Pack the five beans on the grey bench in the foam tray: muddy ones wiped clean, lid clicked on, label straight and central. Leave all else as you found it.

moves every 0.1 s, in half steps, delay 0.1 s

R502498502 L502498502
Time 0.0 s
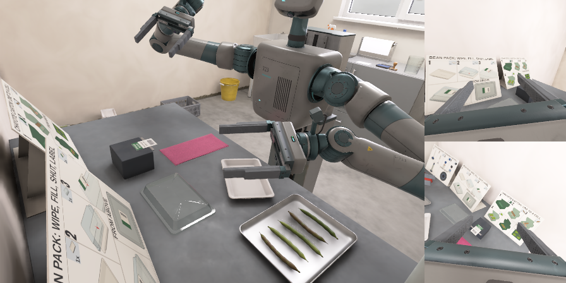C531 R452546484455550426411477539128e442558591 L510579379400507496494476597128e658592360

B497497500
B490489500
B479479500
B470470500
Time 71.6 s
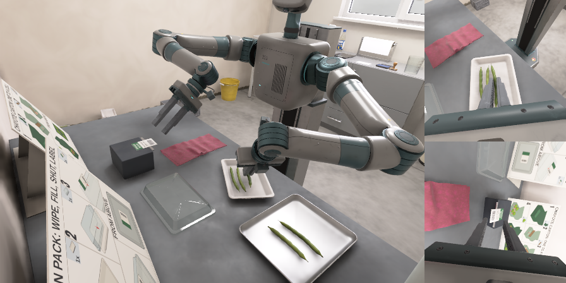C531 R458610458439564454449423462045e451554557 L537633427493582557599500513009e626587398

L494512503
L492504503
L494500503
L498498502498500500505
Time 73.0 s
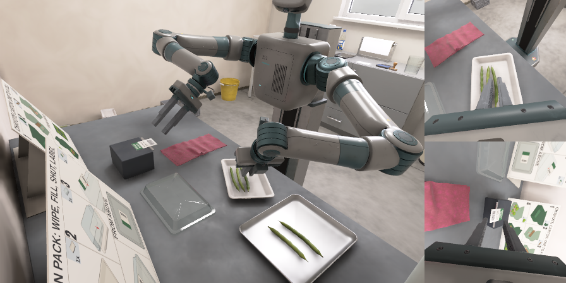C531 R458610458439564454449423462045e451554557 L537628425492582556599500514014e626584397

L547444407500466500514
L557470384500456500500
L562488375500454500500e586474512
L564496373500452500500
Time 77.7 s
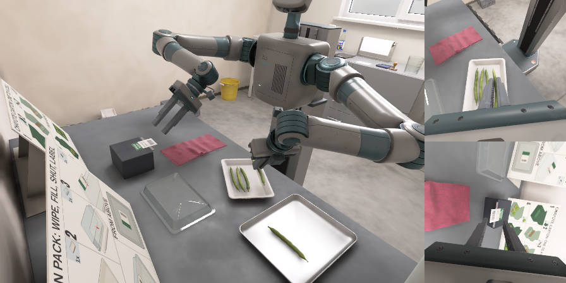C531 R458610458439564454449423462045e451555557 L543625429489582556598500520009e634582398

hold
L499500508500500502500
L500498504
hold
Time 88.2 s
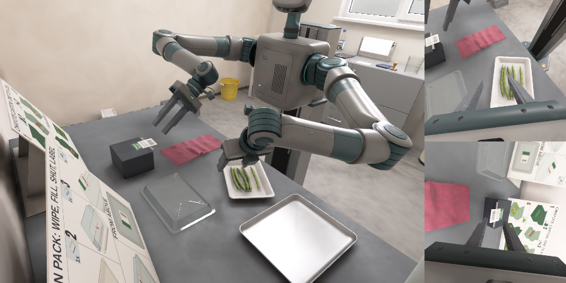C531 R458610458439564454449423462045e451555557 L516620416479582554593499537095e612582397

L357500440498458502533
L361500439498460500500
L372504446498468500500
L387506453498478500500
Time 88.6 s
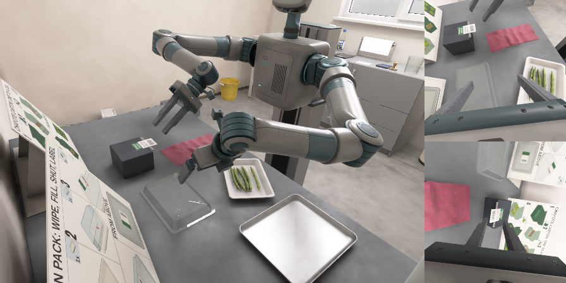C531 R458610458439564454449423462045e451554557 L493620406468582548583499556128e594581399

L408510463496486502500
L429510471
L456506482
hold
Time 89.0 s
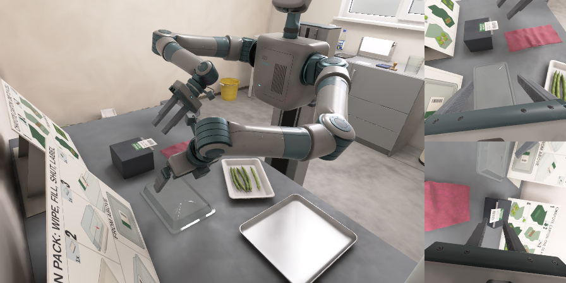C531 R458610458439564454449423462045e451554557 L480621401465582546579499561128e581579403

hold
hold
L500500502
hold
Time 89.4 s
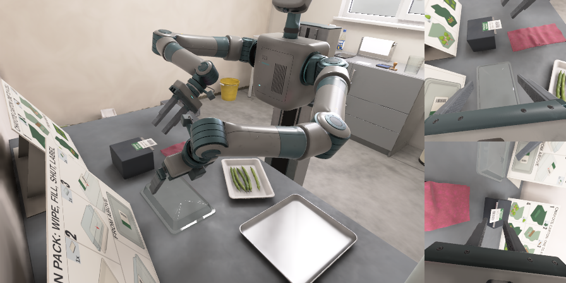C531 R458610458439564454449423462045e451554557 L479622400465582545579500561128e580579404

R496506498 L500506500
R489518489500498500500 L500520496
R482528482 L499534494
R476532476 L499542494
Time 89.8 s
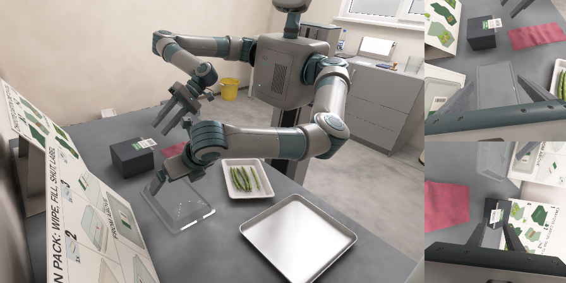C531 R456613456439564454449423461045e451556557 L479625399465582545579500561128e580580404

R474532476 L498540496
R472528481 L500536500
R479522486 L500528502
L502516504
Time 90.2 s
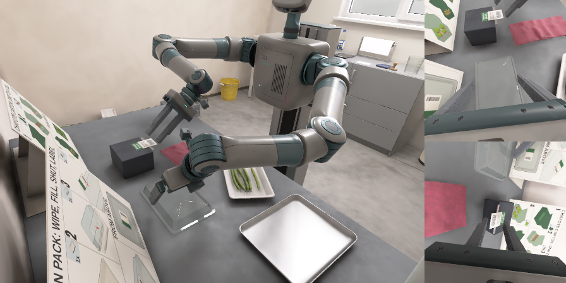C531 R452618452439564454449424461045e451560556 L479631398465582545579500561128e579584405

hold
hold
hold
R500498502500500500460 L500498502500500500486
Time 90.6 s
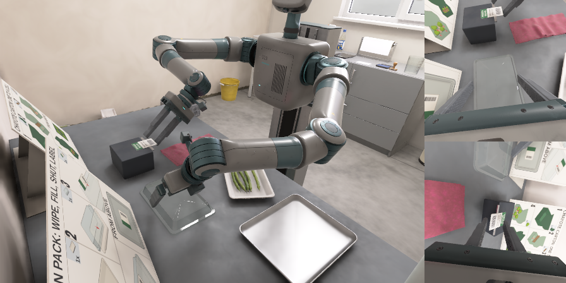C531 R451619452439564454449423461045e451560556 L479632398465582545579500561128e579584405

R500498502500500500460
R500498502500500500466
hold
hold
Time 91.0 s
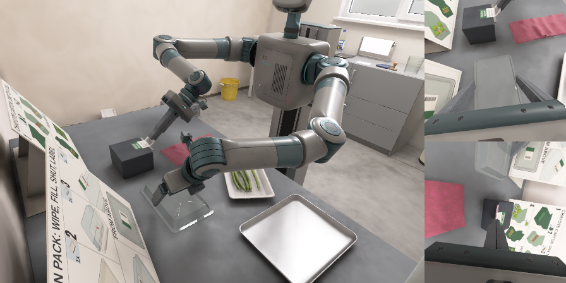C531 R452617452439564453449423461000e451560556 L479632398465582545579500561116e579584405

hold
hold
R502488504 L502478504
R507466505e500470504 L507460507
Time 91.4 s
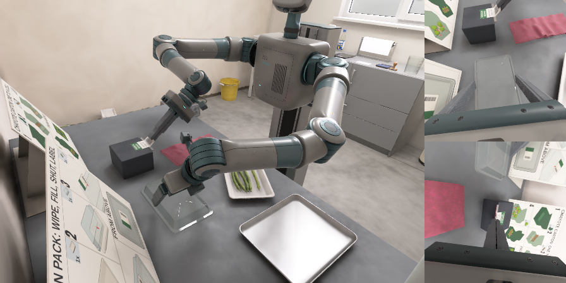C531 R451617452439564453449423461000e451560556 L479632398465582545579500561115e579584405

R517440506500492500500 L521434514500504500500
R531424505500484500500 L543420526500510500500
R550440495500464500500 L572428541500522500500e548476481
R563464484500446500500 L596450555500532500500e564484478
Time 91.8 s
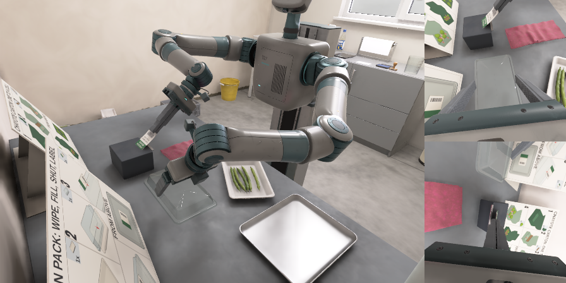C531 R456608452443564449452423457000e450552558 L484621401467582547582500557114e585580402

R572484475500432500500 L613476563500540500500
R576490472500426500500 L621492568502544500500
R580492472500424500500 L625498570502546498500
R582492474500424500500 L627498570502546498500
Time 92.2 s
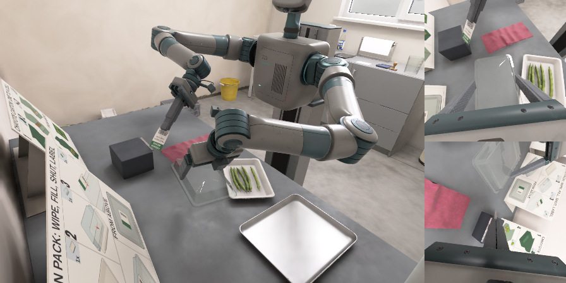C531 R468606447467564431473424441000e447552566 L503618412478582553593501537114e599580398

R584494476500424498500e491490533 L625500568502544498500
R580494478500426498500e496480522 L621502564502538500500
R567494483498436498500 L610506560502530500500
R551492489498452498500 L598508553502520498500
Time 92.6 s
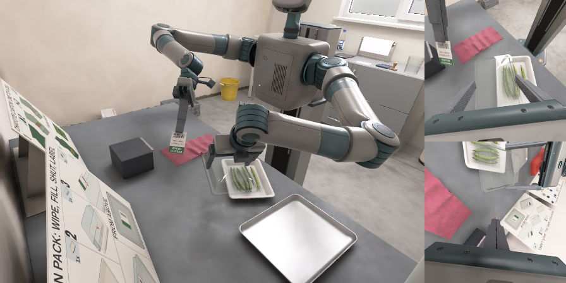C531 R481605443498565424499424435000e447549570 L523619422490582556599501516114e612581397

R530494495498470498500 L579510545502512498500
L560510536
L538506522502504500500
L519502512
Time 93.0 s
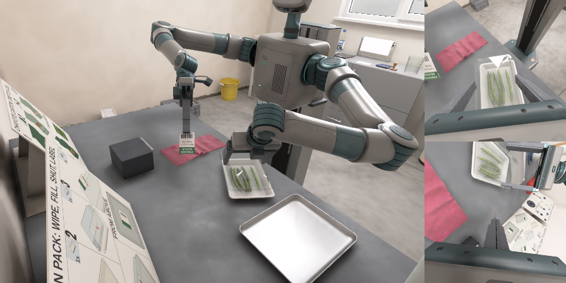C531 R484605442508564424507423436000e447548571 L534620428493582557599500511114e622582397

hold
R500498502
hold
hold
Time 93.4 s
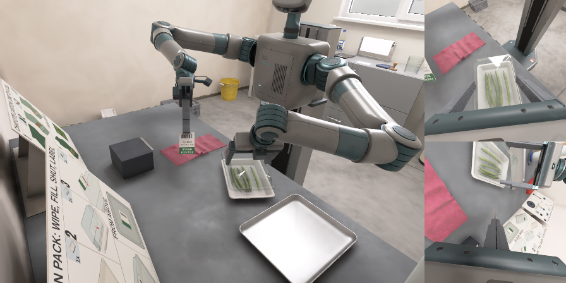C531 R484605442508564424507423436000e447548571 L535621428494582557599500510118e622582397

L500498516
L501498528
L500498540
L500498540
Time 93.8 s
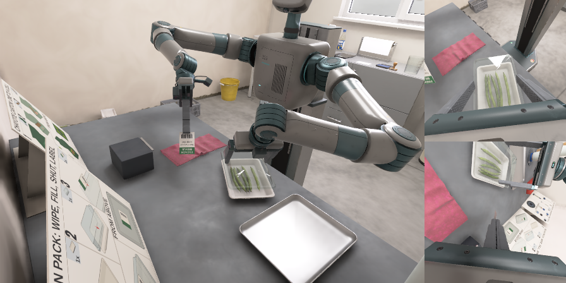C531 R484605442508564424507423436000e447548571 L535621431494582557599500510121e622583397

L499498530
hold
hold
hold
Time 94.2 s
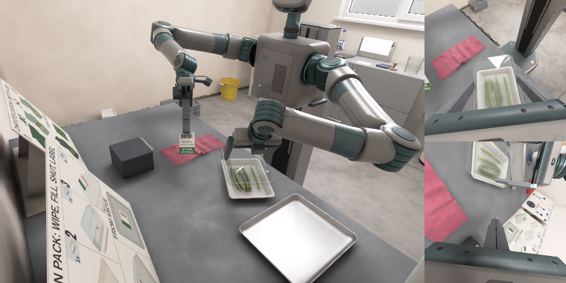C531 R484605442508564424507423436000e447548571 L535621435494582557599500510122e622583397

hold
L499498514
L497498528
L496498539
L496498539
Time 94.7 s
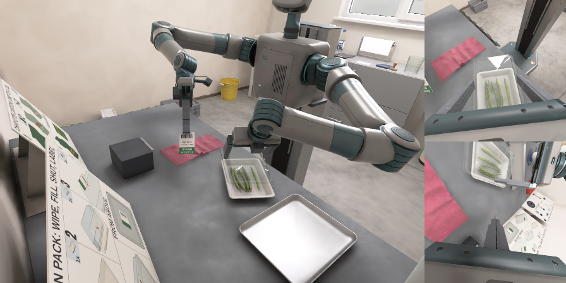C531 R484605442508564424507423436000e447548571 L534621438494582557599500510122e622583397

L497498528
hold
hold
hold
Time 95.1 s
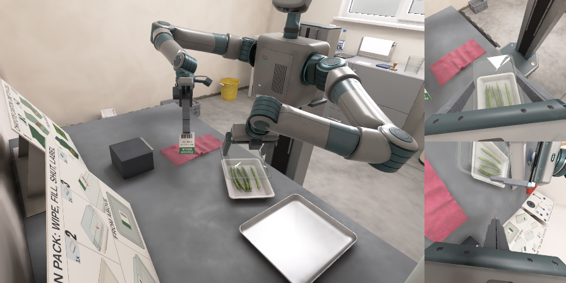C531 R484605442508564424507423436000e447548571 L534621441494582557599500510122e621584397

L501496514500504500500
L505496526500508500500e484496500
L506498536500512500500
L506498536500512500500
L505498528500510500500
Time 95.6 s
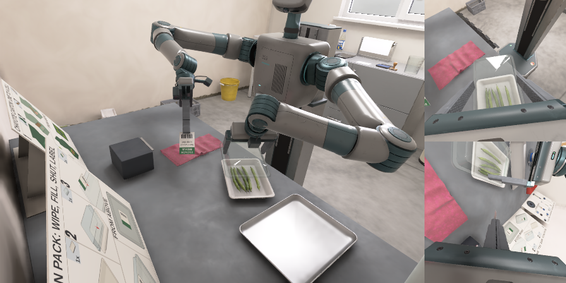C531 R484605442508564424507423436000e447548571 L534621445496582557600500506122e619583397

hold
hold
hold
hold
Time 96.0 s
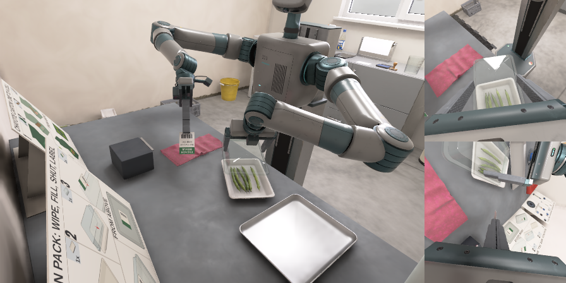C531 R484605442508564424507423436000e447548571 L535621447498582558600500502122e618584397

L498510502
L498524504
L500530504
L500528502
L500524502
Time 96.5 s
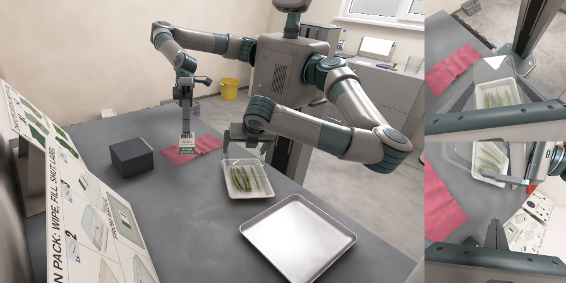C531 R484605442508564424507423436000e447548571 L534624447499582558600500502122e618586397

L500520502
L500518502
L500516502
L500516502
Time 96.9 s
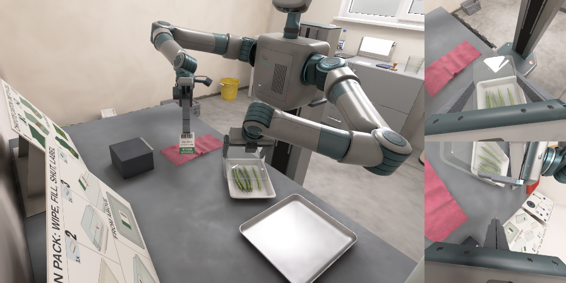C531 R484605442508564424507423436000e447548571 L534627447499582558600500502122e618587397

L502520502
L502520502
hold
hold
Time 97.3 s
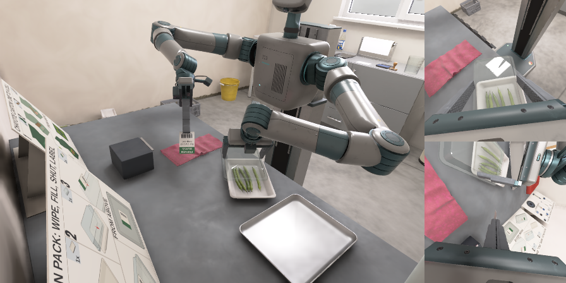C531 R484605442508564424507423436000e447548571 L534628447500581558600498503122e618587397

L502520502
L502522502
hold
hold
hold
L502526502496500504500
L502528502
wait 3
L504514502
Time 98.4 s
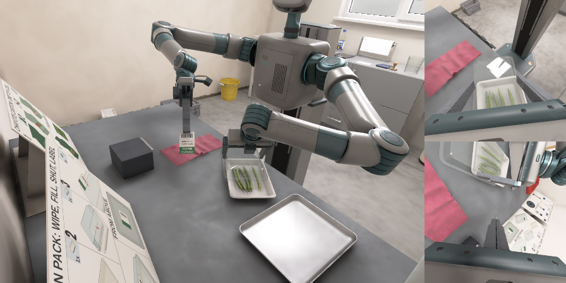C531 R484605442508564424507423436000e447548571 L534628447500581558600498503122e617587398

L504498502
L504480502
L504464496
L504458478
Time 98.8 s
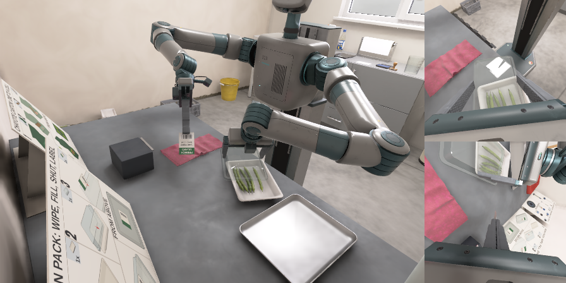C531 R484605442508564424507423436000e447548571 L534626447499582557600500503122e618586397

L505464453500496500500
L505480431500494500500
L506490419500494500500
L507496425500494500500e512490499
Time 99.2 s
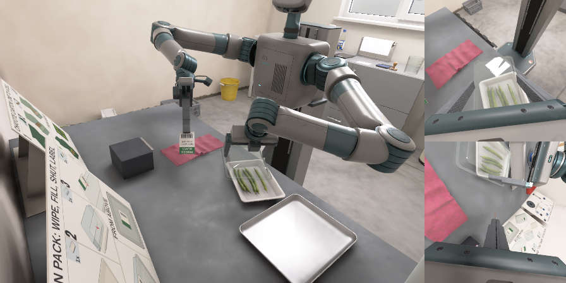C531 R484605442508564424507423436000e447548571 L535622437497582558600500505122e621584397

L506496437e508490499
L504498461e502494500
Le496494498
hold
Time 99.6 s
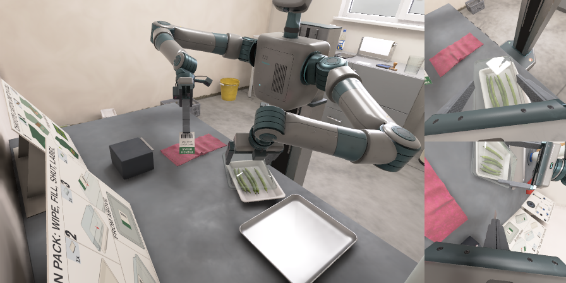C531 R484605442508564424507423436000e447548571 L536622429496582558600500507122e622582397

hold
hold
hold
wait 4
L512500499502490500500
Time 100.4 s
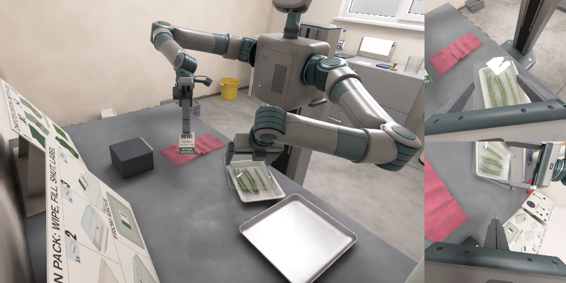C531 R484605442508564424507423436000e447548571 L536622428496582557600500507122e622582397

L522504494504482502500
L531508487506476501500
L531514487506478501500
L521516492506484501500
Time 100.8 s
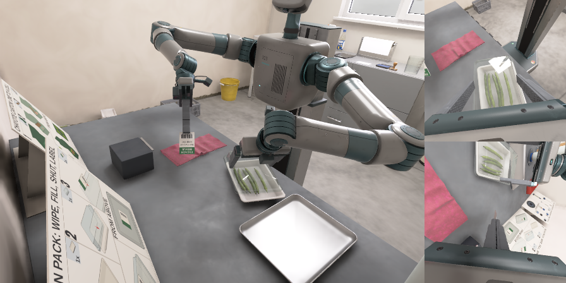C531 R484605442508564424507423436000e447548571 L540623426489580559598500518122e631582397

L510520497
L500518502
L496514504
L491508509
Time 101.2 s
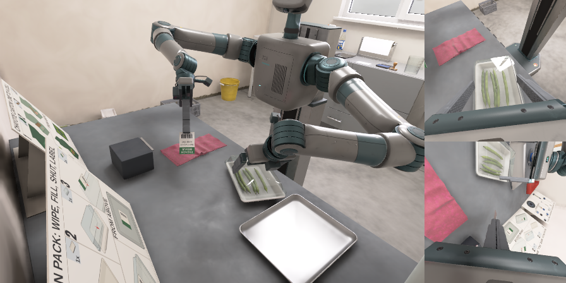C531 R484605442508564424507423436000e447548571 L541627426487579560598500521122e633583398

L487504513
L483500516
L481500516
hold
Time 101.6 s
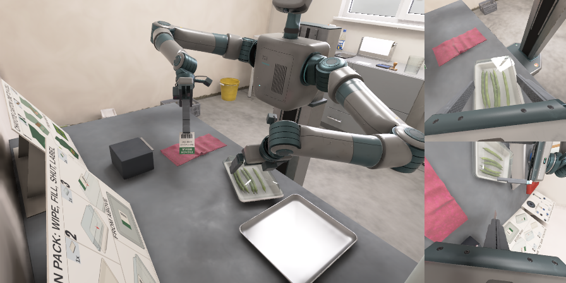C531 R484605442508564424507423436000e447548571 L538627428487579560598500521122e631584398

L493498507
hold
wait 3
L500494500
L502490496
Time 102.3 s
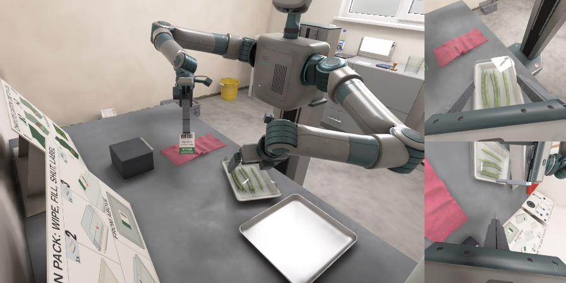C531 R484605442508564424507423436000e447548571 L537627428487579560598500521122e630584397

L505490491
L507494489
L505498491
hold
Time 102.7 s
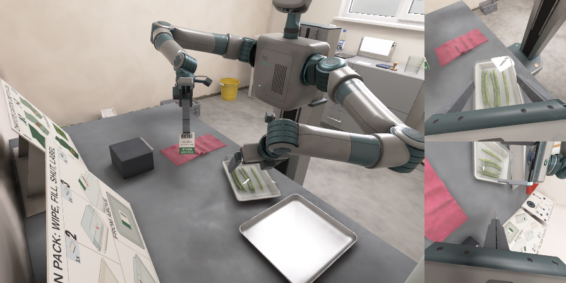C531 R484605442508564424507423436000e447548571 L538626426487579560598500521122e631584397

hold
hold
L500504504
L501508506
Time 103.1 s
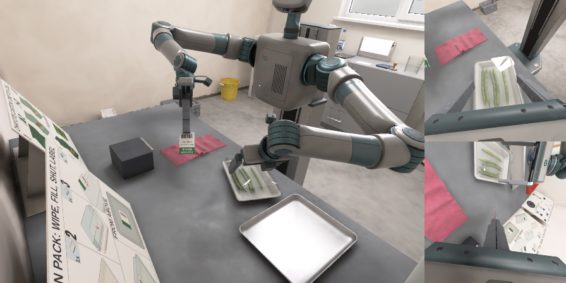C531 R484605442508564424507423436000e447548571 L538627426487579560598500521122e631584397

L501512506
L500514504
L500514504
L502516504
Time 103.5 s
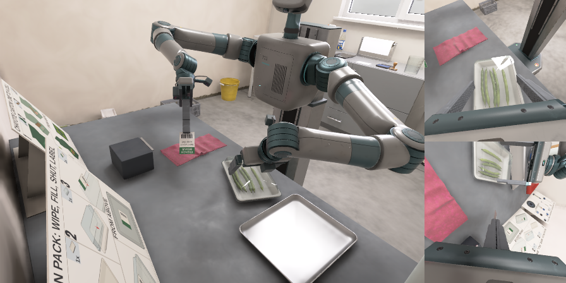C531 R484605442508564424507423436000e447548571 L538628426487579560598500521122e631585398

hold
L502516502
hold
hold
L500508504
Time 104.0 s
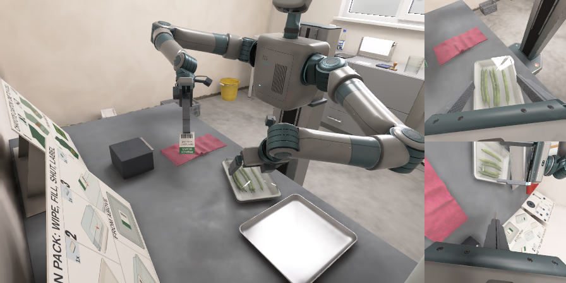C531 R484605442508564424507423436000e447548571 L538628426487578561598500521122e631585398

L500500504
L500492504
L500484504
L500484504498500500500
hold
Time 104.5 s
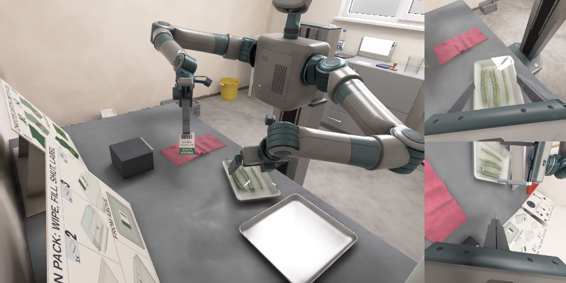C531 R484605442508564424507423436000e447548571 L538627426487579560598500521122e631584397

hold
hold
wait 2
L500504502
L502508502
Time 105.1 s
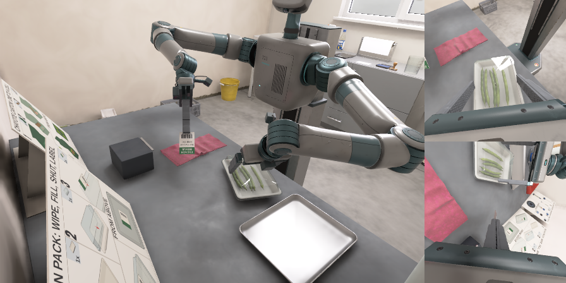C531 R484605442508564424507423436000e447548571 L538627426487579560598500521122e631584397

L502510502
R504498502
R520500498
R539502492500498500500 L500498504500500500510
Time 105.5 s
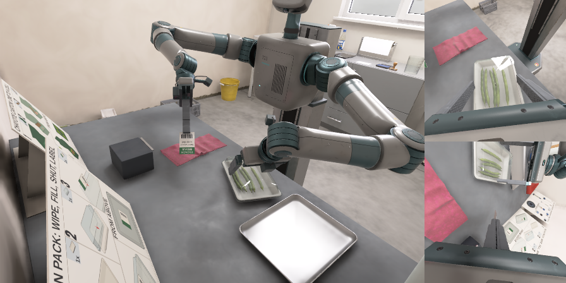C531 R485605442508564424507423436000e447548570 L538628426487579560598500521122e631585398

R567504485500496502500
R586506477500494502500 L500496502
R602508474500494500500e525510427 L500480502
R608508473500494500500e527514425 L500462500
